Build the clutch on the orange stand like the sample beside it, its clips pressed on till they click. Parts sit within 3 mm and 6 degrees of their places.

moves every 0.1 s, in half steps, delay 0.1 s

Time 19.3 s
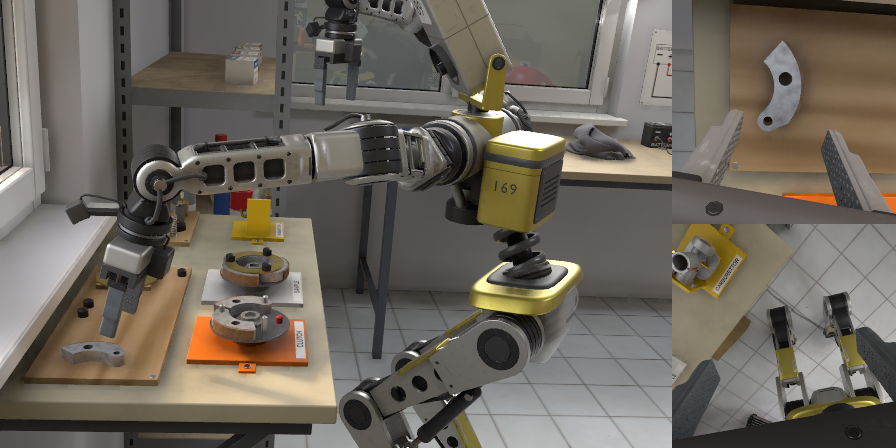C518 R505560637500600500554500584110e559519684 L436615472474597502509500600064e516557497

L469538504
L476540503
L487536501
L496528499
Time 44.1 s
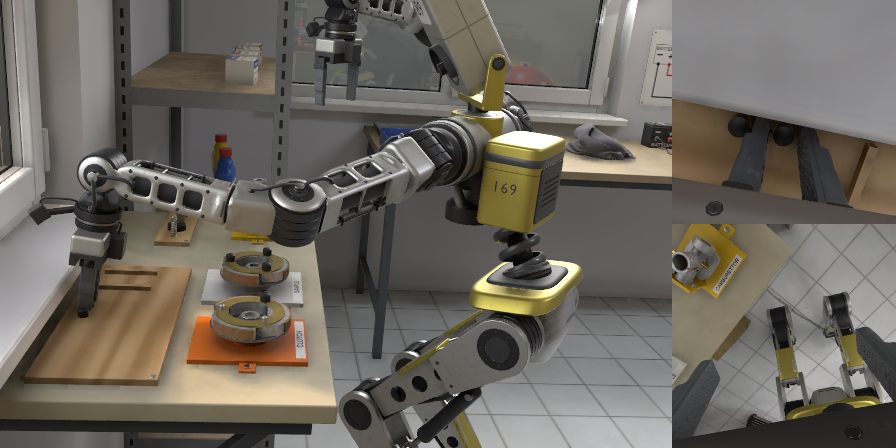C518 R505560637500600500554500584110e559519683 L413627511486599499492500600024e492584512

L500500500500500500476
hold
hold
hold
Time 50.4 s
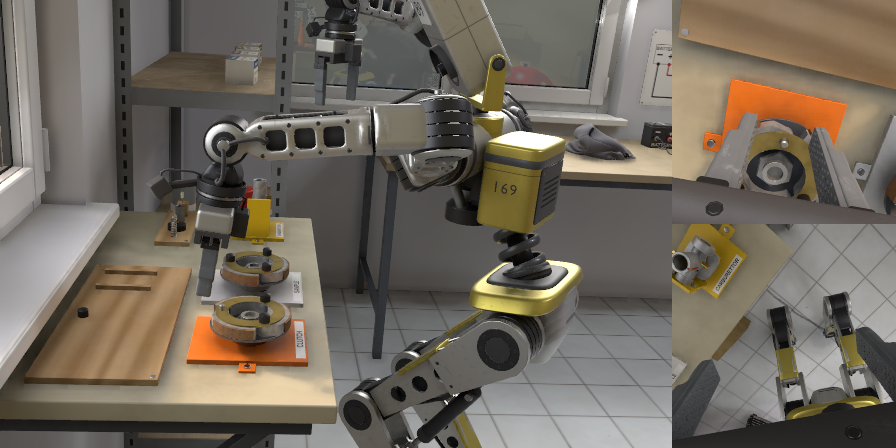C518 R505560637500600500554500584110e559519683 L459609492486599499492500600043e541546495

L397502526
L397502526499502502500
L397502526
L400504525
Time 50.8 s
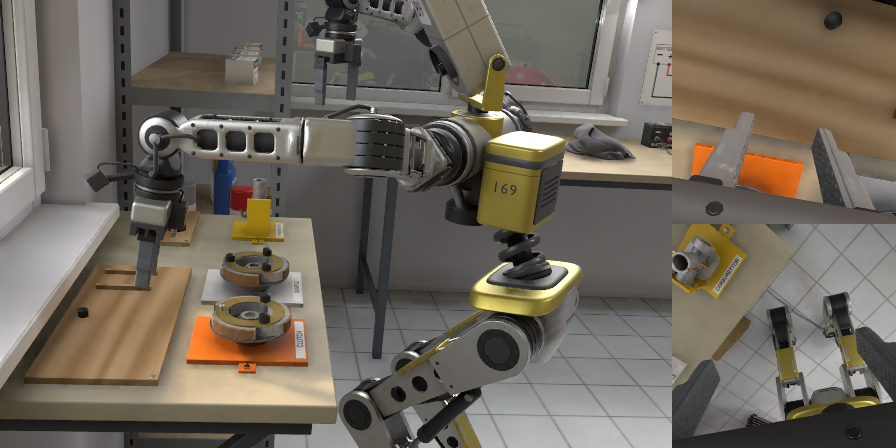C518 R505560637500600500554500584110e559519683 L433609499487599499492500600048e513557498

L409512522
L422520516
L448530514
L473536508e478522519
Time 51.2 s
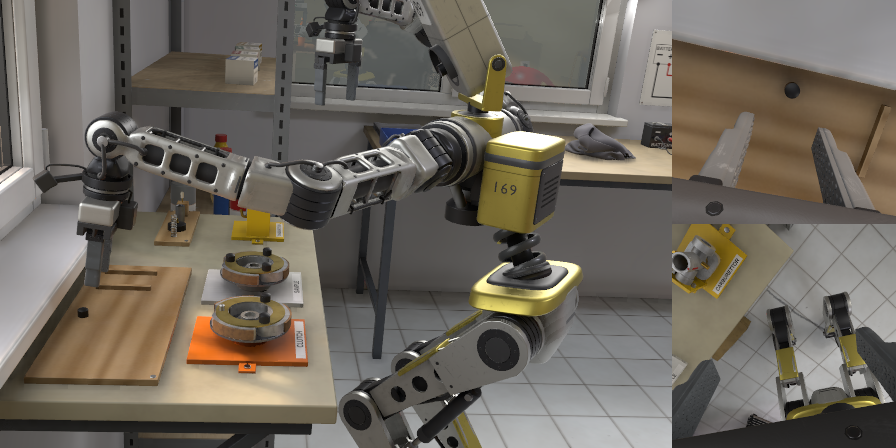C518 R505560637500600500554500584110e559519683 L418613503487599500492499600048e497575507

L488522500
hold
hold
hold
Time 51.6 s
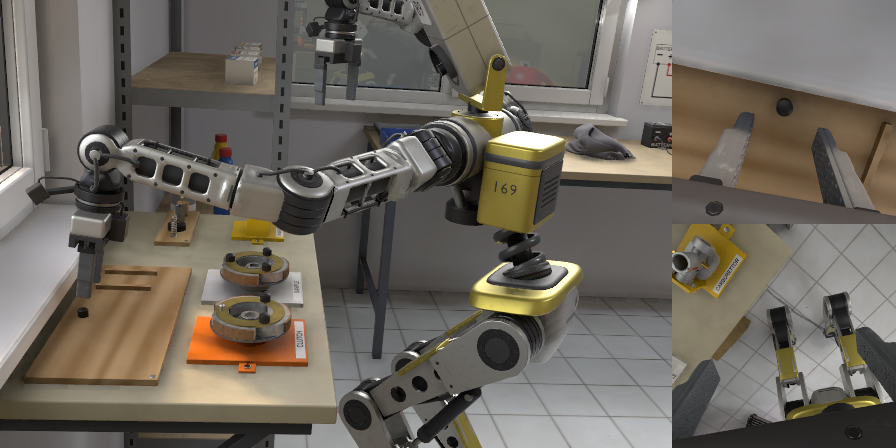C518 R505560637500600500554500584110e559519683 L416617503486599499492500600048e494578509

hold
hold
L493514500500498500487
L487528498500498500480
L487538498500500500500
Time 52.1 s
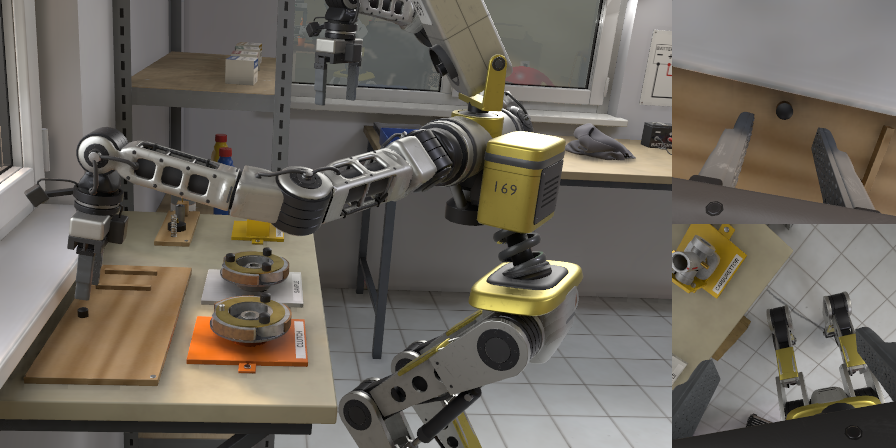C518 R505560637500600500554500584110e559519683 L415620503486599499491500600028e492580511

L491536499
L496532499
L498524499
L500514500
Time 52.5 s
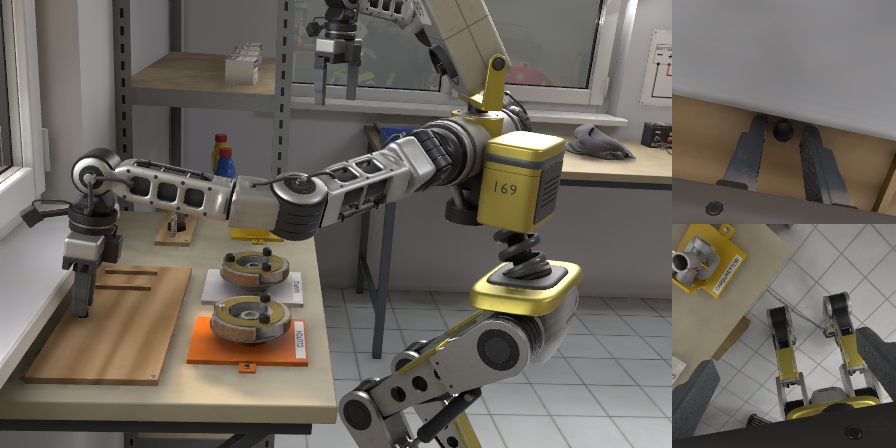C518 R505560637500600500554500584110e559519683 L413627503486599499492500600028e492582511

hold
hold
L498498499500500500472
hold
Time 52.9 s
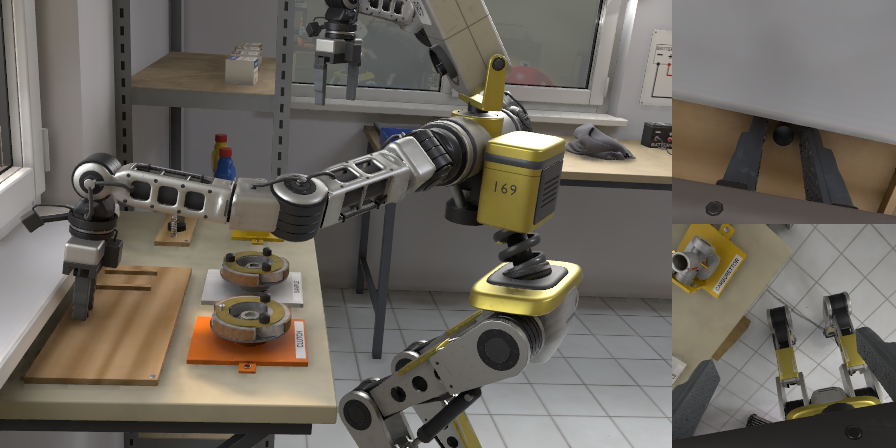C518 R505560637500600500554500584110e559519683 L413627503486599499492500600028e492582511

hold
hold
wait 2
L502482501
L503460499
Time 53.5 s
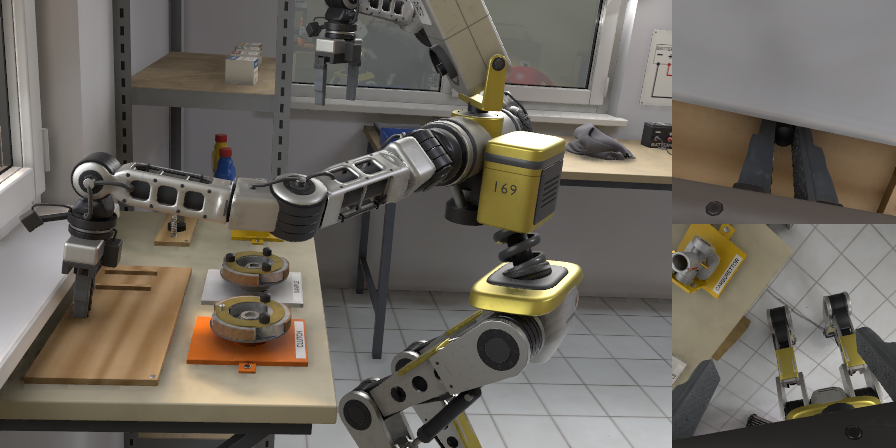C518 R505560637500600500554500584110e559519683 L413626503486599499492500600015e492582512

L508430498
L522414495
L550432490
L576464486e593410427
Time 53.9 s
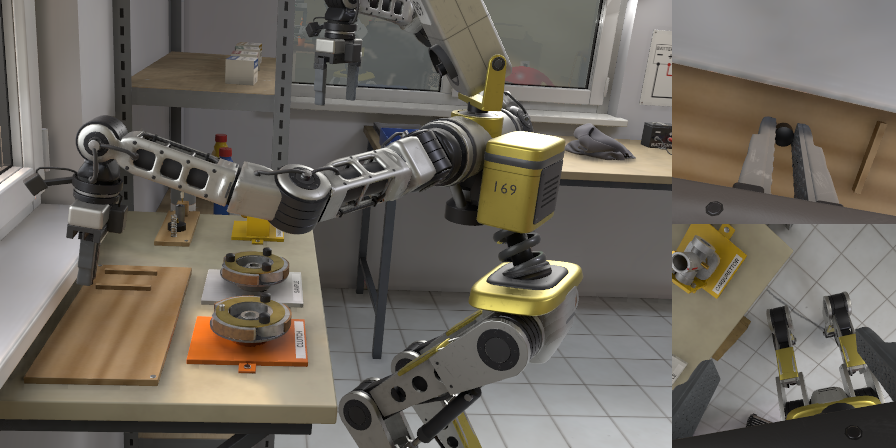C518 R505560637500600500554500584110e559519683 L419611502486599498491500600015e496575507

L595482486500502500500e615384434
L615496482e623392452
L620504481
L620504481504498498500
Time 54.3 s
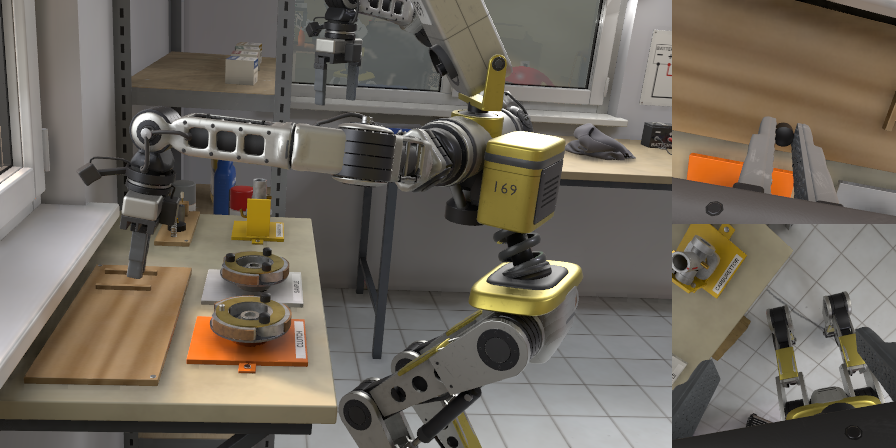C518 R505560637500600500554500584110e559519683 L442608498485599498492501600015e522553496

L617504482
L612506483
L585514487
L550524493
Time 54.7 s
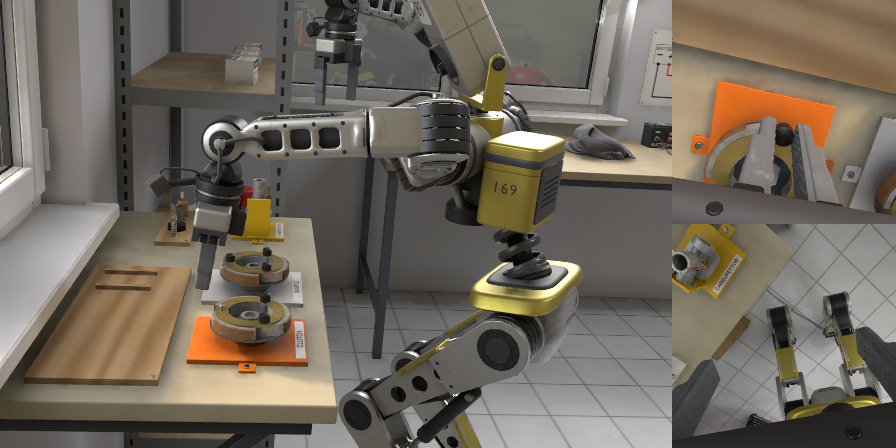C518 R505560637500600500554500584110e559519683 L465610494486599499492500600015e544547495

L524524497
hold
hold
hold
